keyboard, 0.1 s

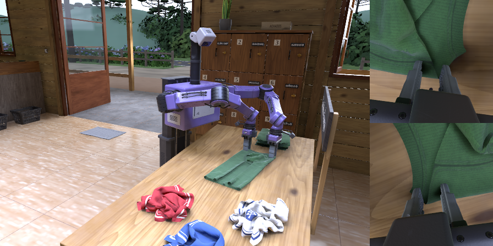R 393 593 1470, -3 100 -4, -59 -5 -80, 31. L 518 592 1369, -3 100 -4, 60 5 80, 31. Base. Camera 1414, 1 29 96, 100 -2 0

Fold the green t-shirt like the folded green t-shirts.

L> x3
